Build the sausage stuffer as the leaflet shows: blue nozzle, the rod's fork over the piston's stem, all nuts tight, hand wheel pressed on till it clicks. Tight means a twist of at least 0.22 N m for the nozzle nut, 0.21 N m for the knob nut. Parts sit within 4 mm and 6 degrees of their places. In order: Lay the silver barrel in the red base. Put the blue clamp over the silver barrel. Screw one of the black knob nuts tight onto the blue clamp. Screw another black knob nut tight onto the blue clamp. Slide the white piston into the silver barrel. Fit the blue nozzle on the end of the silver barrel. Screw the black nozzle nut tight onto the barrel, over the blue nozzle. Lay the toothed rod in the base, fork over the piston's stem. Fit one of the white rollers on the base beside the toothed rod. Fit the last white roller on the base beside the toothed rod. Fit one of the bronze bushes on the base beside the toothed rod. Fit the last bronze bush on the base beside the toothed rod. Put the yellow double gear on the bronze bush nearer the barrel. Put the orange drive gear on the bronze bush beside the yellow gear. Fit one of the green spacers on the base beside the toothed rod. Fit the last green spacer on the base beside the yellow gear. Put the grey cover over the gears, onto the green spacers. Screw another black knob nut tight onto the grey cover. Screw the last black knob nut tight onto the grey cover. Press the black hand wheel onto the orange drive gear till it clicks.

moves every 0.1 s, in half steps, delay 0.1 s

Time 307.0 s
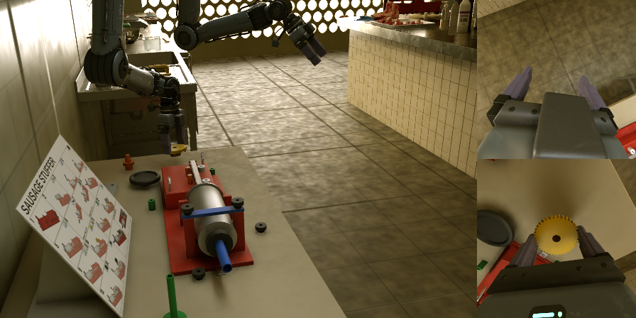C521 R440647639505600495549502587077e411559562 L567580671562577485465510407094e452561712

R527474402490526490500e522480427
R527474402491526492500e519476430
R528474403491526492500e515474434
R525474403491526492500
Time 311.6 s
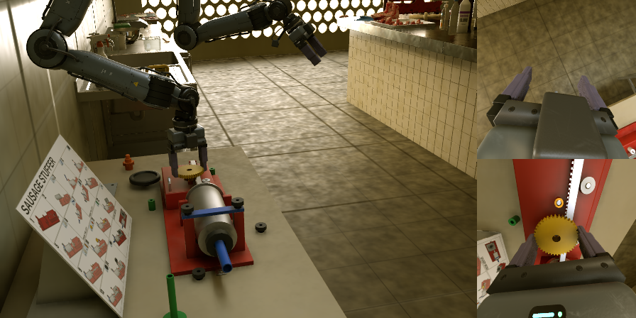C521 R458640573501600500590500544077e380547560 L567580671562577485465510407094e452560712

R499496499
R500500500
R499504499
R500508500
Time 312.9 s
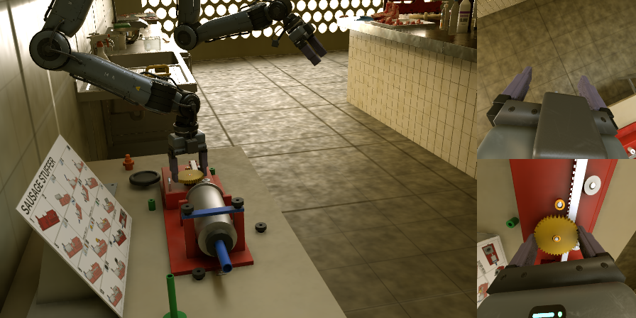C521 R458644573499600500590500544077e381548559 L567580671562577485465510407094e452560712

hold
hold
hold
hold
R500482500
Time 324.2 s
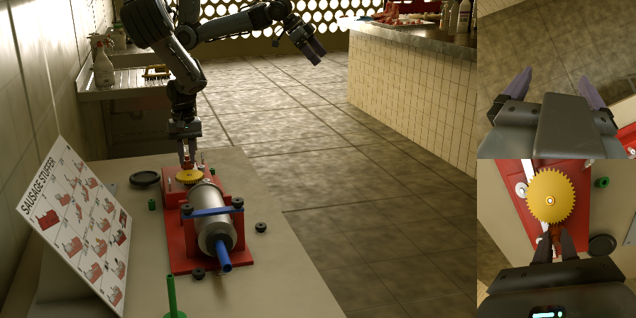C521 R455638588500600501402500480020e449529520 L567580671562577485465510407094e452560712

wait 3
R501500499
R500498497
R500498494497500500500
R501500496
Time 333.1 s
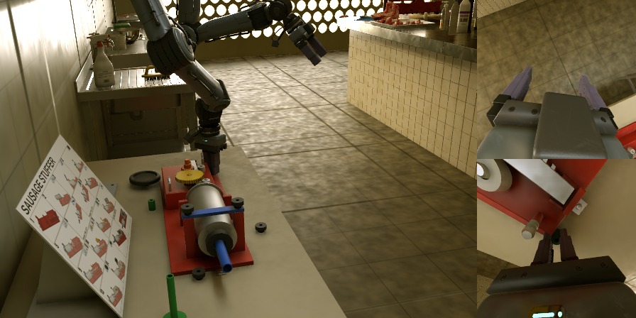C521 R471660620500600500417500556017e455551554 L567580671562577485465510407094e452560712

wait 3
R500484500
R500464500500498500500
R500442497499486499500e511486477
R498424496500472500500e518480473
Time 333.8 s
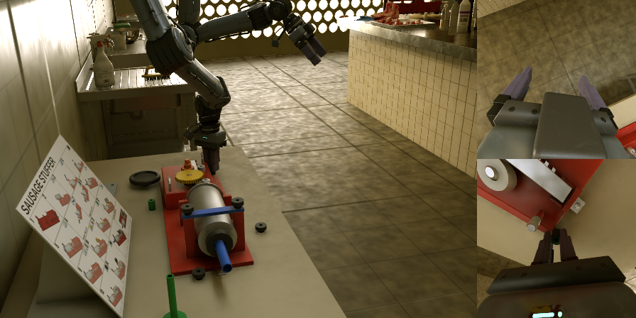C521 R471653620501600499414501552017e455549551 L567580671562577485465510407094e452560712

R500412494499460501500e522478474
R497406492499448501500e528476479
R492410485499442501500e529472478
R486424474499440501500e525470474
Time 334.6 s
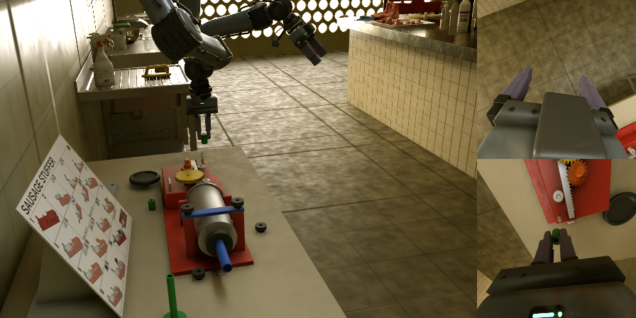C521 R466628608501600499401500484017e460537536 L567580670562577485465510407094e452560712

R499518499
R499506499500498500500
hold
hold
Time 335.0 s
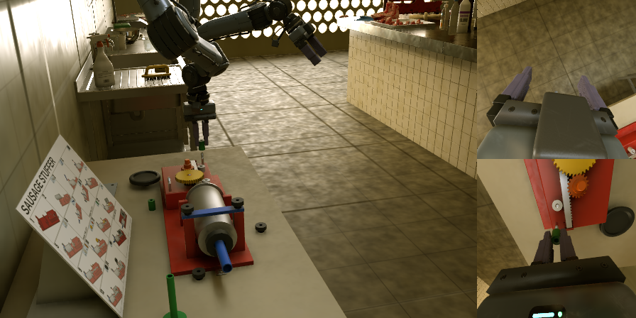C521 R465631607500600499402500480017e460538535 L567580671562577485465510407094e452560712

R500502500
R500506500
R501508499
R501510499
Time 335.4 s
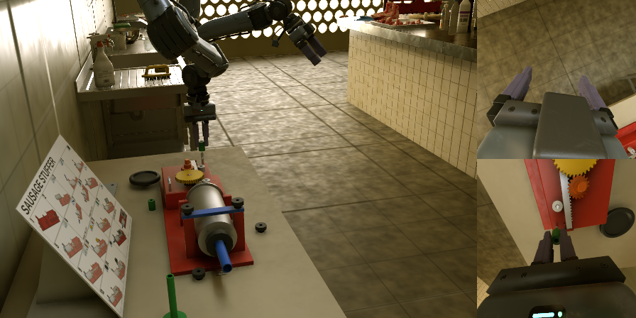C521 R465632607500600499402500480017e460538535 L567580671562577485465510407094e452560712

R501512499
R499512499
R500510500503500500500
R500510500
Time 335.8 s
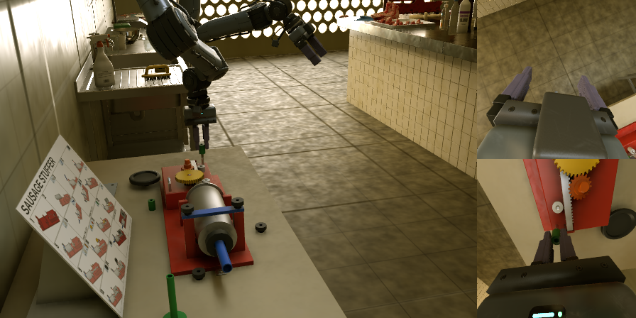C521 R465635607500600500402500480017e459538535 L567580671562577485465510407094e452560712

R500510500
R500512500
R500512500
R500510500
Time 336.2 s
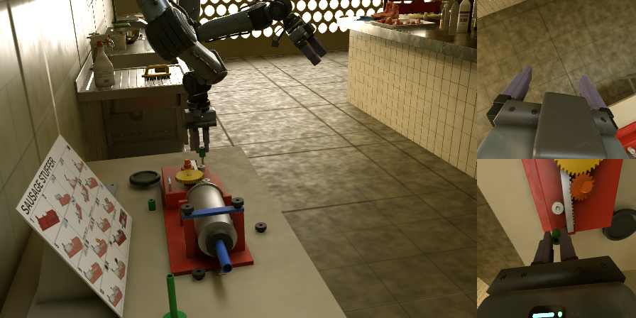C521 R465637607500600500402500480017e459538535 L567580671562577485465510407094e452560712

R500510500
R501512499
R500512500
R500510500
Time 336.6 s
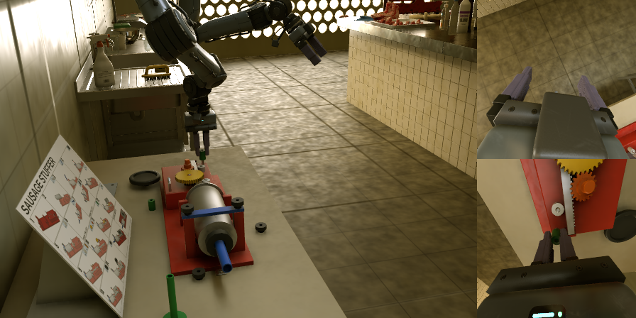C521 R465640607500600500402500481017e458539536 L567580671562577485465510407094e452560712

R500510500
R500512500
R500512500
R500510500
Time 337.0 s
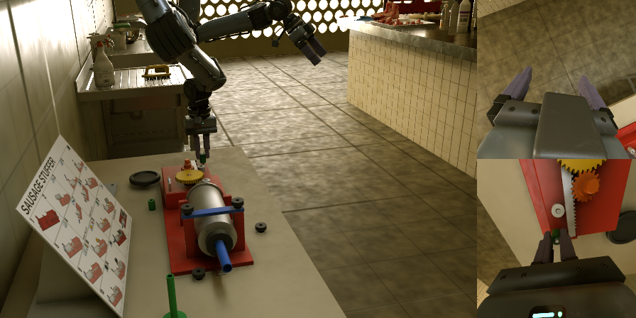C521 R465642607500600500402500481017e458539536 L567580671562577485465510407094e452560712

R500510500
R500510500
R500508500
hold
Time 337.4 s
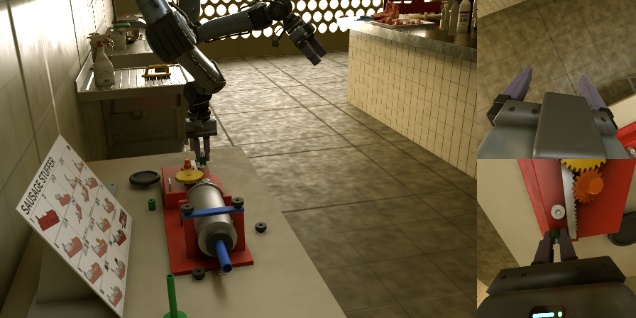C521 R465644607500600500402500480017e458540537 L567580671562577485465510407094e452560712

hold
R500502500500500500510
hold
hold
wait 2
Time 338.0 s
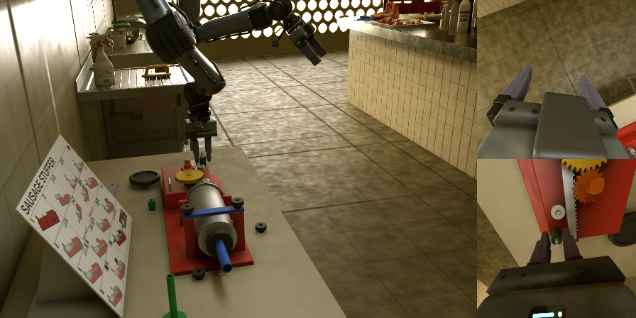C521 R465645607500600500402500480027e458540537 L567580671562577485465510407094e452560712

hold
R500482500
R500462500
R499436499e505486486
R500420500e510484487
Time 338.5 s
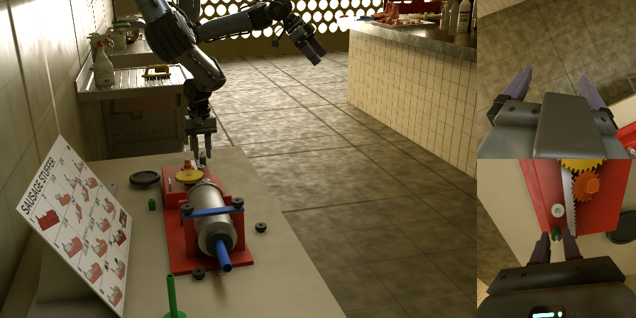C521 R465636607500600500402500480027e458538535 L567580671562577485465510407094e452560712

R501426499e511486491
R500444500
R499470501
R501490501
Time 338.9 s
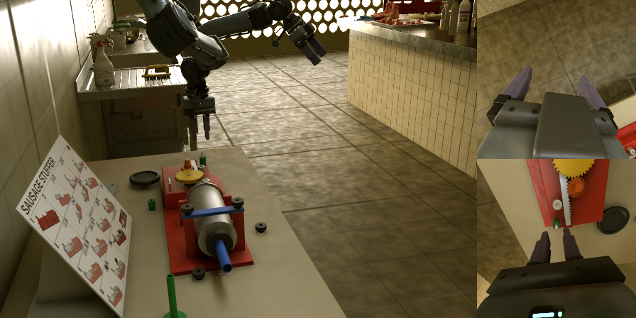C521 R465624607501600501402501480027e460536534 L567580670562577485465510407094e452560712

hold
hold
B500499501
B504492509
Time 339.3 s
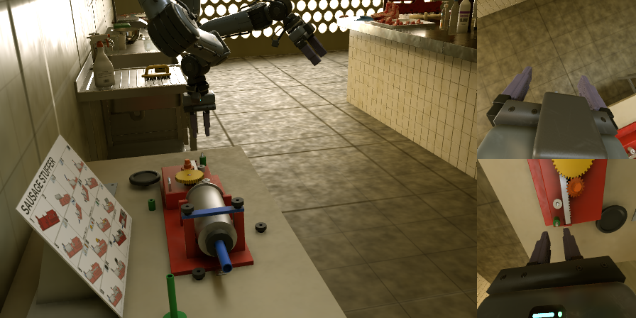C521 R465624607500600500402500480027e461536534 L567580671563577485465510407094e451560712

B511480523
B518468538
B523458548
B524452554
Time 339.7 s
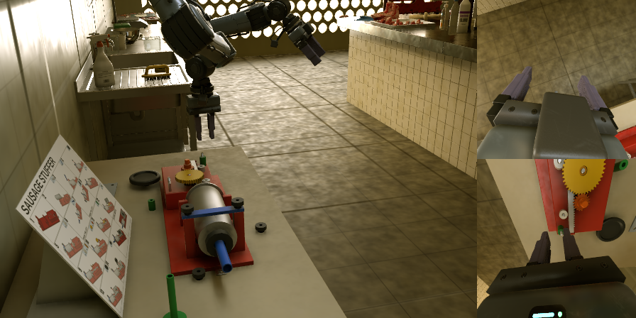C521 R473624594500600500405500468027e475536523 L566580670564577493477510403094e447560699

B523452554
B520457547
B515467536
B509481522
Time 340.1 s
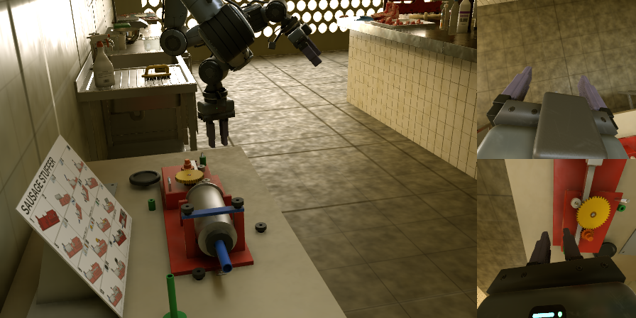C521 R482624580500600500410500456027e495536509 L564580668564577501490510401094e442560680

hold
hold
hold
hold
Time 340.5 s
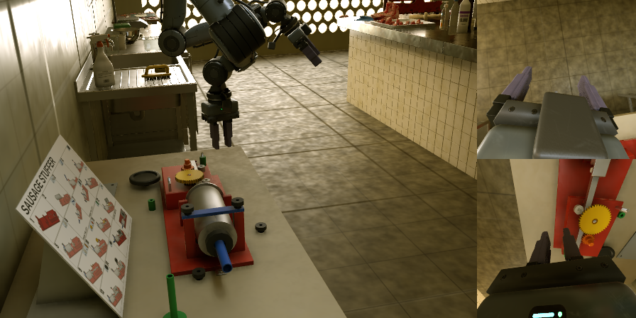C521 R482624581500600500410500456027e497536509 L564580669564577502491510401094e441560679

hold
hold
R480500495500514500500
R456500486500528500500
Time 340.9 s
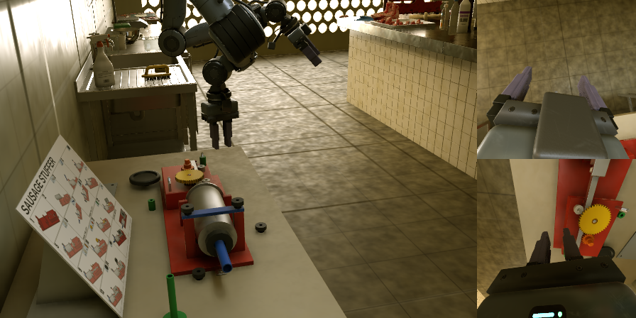C521 R479624580500600500407500462027e495537508 L564580669564577502491510401094e441560679

R429500480500544500500
R413500476500558500503
R404500473500562500500
R404500473500562500500
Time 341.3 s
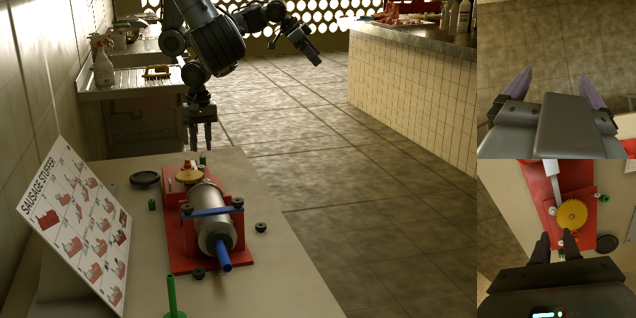C521 R463624575500600500400500498027e482541501 L564580668564577501491510401094e441560679

R406502475500562500500e451492456
R409504474500562500504e488480466
R416512476500562500500
R426524480501562501500
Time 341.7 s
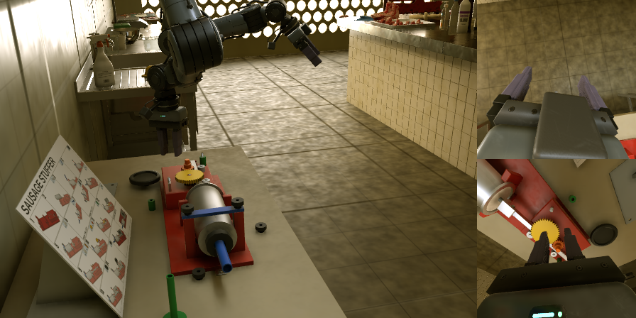C521 R440626568500600499414500550031e478539495 L564580668564577502491510401094e441560679

R443542482503562500500
R457560484501562499500
R470578491500560500500
R476586496501554501503e431530495
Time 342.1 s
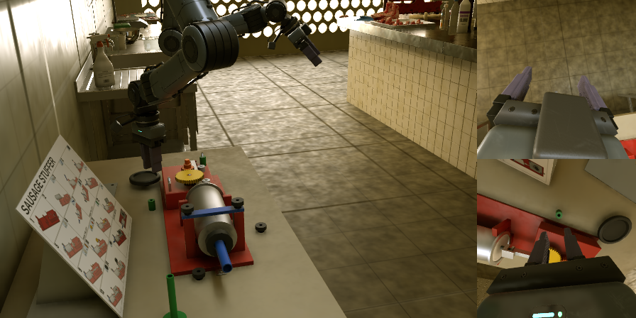C521 R432638566500600499441501581031e480542501 L564580668564577502491510401094e441560679

R489568498501536501500e432522488
R496542496500516500500e453512492
R503520500501504499500e479504496
hold
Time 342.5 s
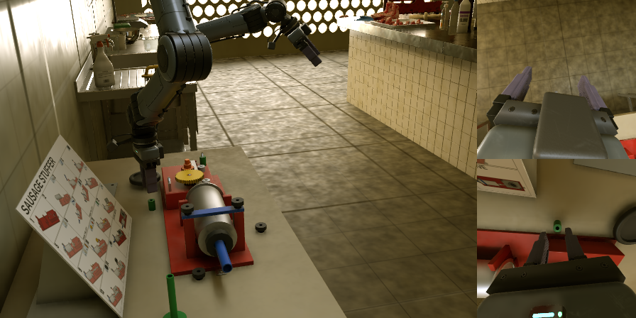C521 R430649565500600500456500590034e469545499 L564580668564577502491510401094e441560679

hold
hold
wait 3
R500500503
hold
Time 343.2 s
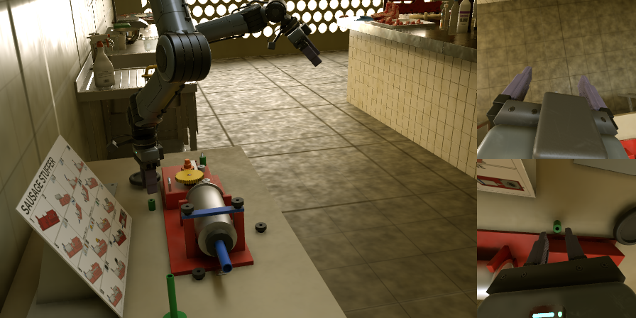C521 R430649565500600500456500590034e469545499 L564580668564577502491510401094e441560679

hold
hold
R500518500e483506501
R499536501e472512504
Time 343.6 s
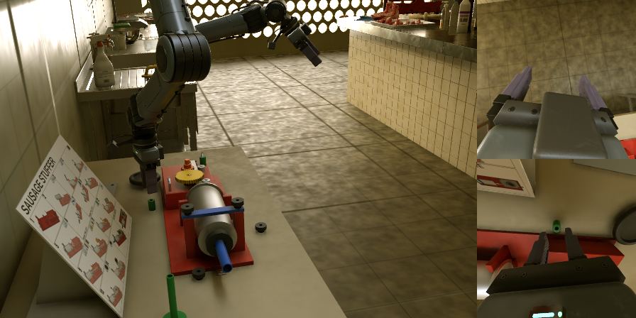C521 R430652566500600500456500590034e467546499 L564580668564577502491510401094e441560679

R497540500e476512511
R500536500e488512513
R501530501e493510513
R500522500
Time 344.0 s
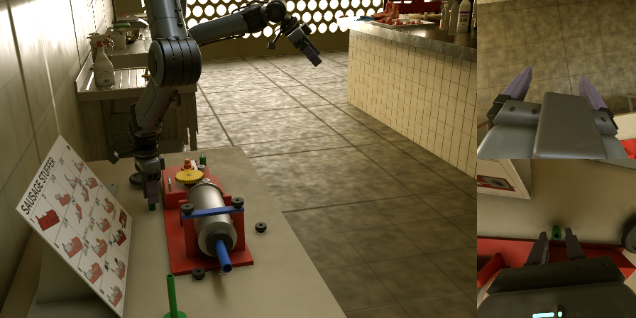C521 R430659566500600500455500590034e464549502 L564580668564577502491510401094e441561679

R500512500
hold
hold
R500500500500500500473
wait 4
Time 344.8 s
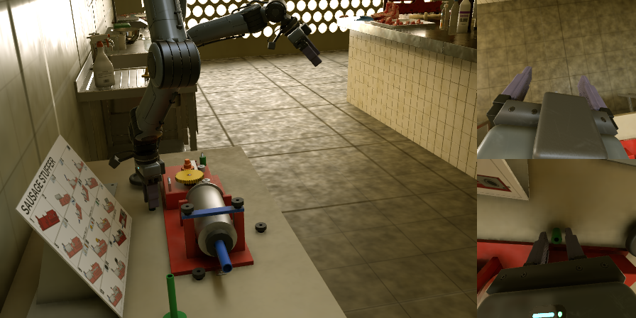C521 R430660566500600500456500590034e463549503 L564580668564577502491510401094e441560679

hold
hold
hold
hold
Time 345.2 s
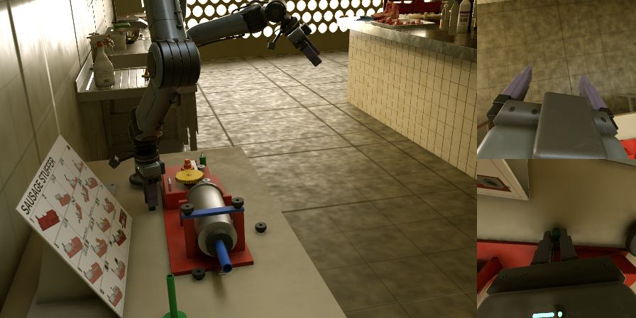C521 R430660566500600500456500590018e463549503 L564580668564577502491510401094e441560679

hold
R500482500
R503464500500502500500
R513448495500510500500
R521436492500520500500e504472460
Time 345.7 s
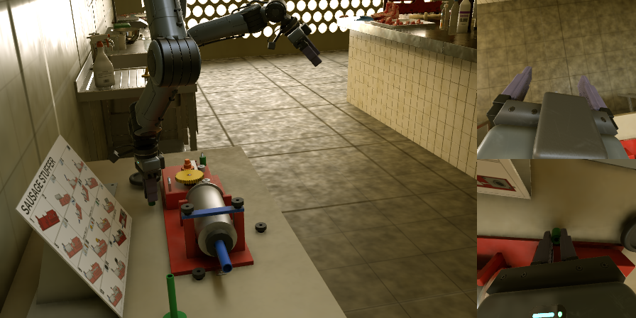C521 R432651565500600500460500592018e464546498 L564580668564577502491510401094e441560679

R528432491500528500500e500466456
R534436490500534500500e489466454
R535438489500536500500e482466455
R535438489500536500500e479466458
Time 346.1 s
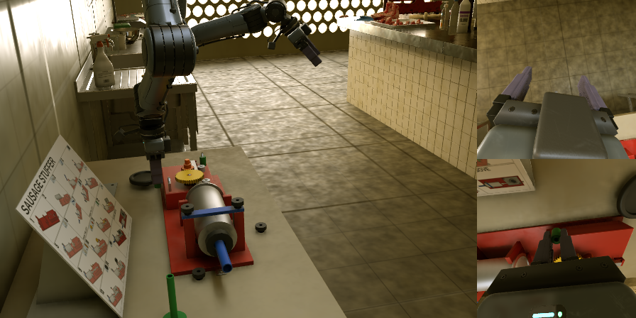C521 R439636563500600500485500599018e462538488 L564580668564577501491510401094e441561679

R536442490500536500500
R534452490500532500500
R521484492500522500500
R511514497499512499500
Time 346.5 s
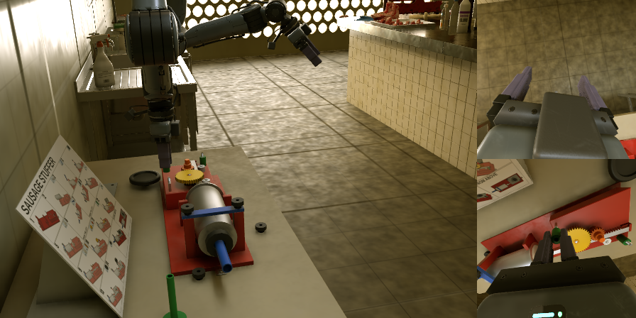C521 R445630561500600500506500600018e456533481 L564580668564577501491510401094e441561679

R504516501
hold
hold
hold
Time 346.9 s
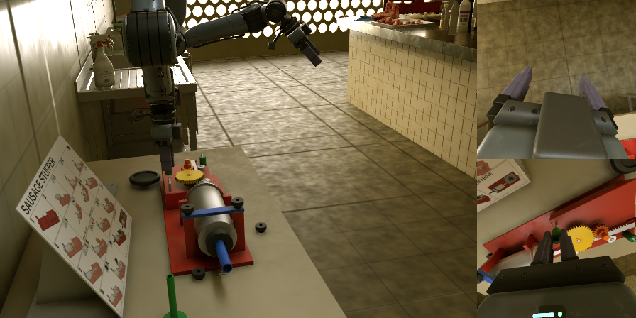C521 R445631561500600500507500600018e456533482 L564580668564577502491510401094e441561679

R500504500
R500510500
R501512501
R501512501
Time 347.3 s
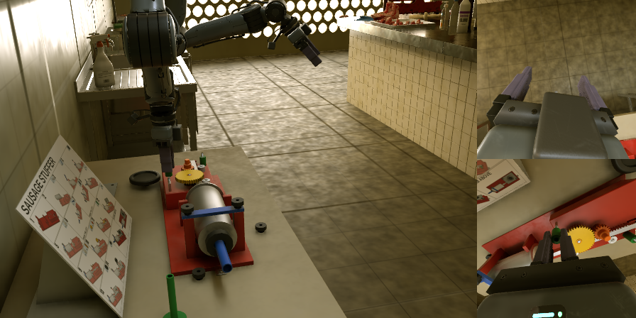C521 R445633561500600500506500600018e456534483 L564580668564577502491510401094e441561679

R500510500
R499510499
R499516499
R499500501
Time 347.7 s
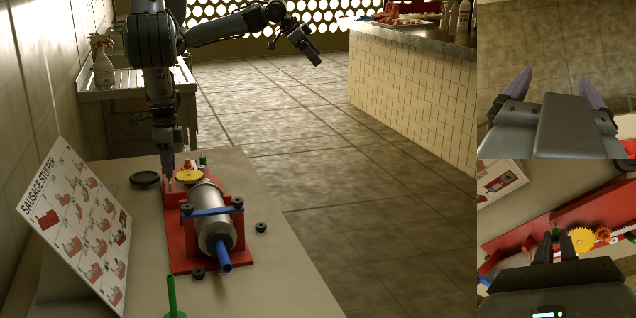C521 R446633561500600500506500600018e456535483 L564580668564577501491510401094e441560679

hold
hold
hold
hold
hold
